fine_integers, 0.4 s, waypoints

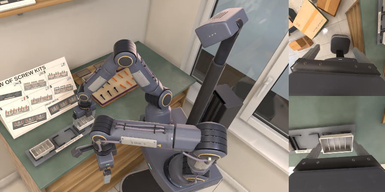R 430 -304 69, 6 -4 -100, -91 -42 -4, 100. L 430 119 318, 0 0 -100, 0 -100 0, 110. Base. Camera 535 535 1135, -33 -62 -71, -93 34 13
42960,-30378,6891,26376,-16960,1179,9978,42964,11867,31825,-31412,-4,26,11000,0,0,0

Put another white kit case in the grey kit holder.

42932,-30399,6528,26409,-16971,1178,8990,42960,11856,31830,-31415,-2,11,11000,-3,-7,6
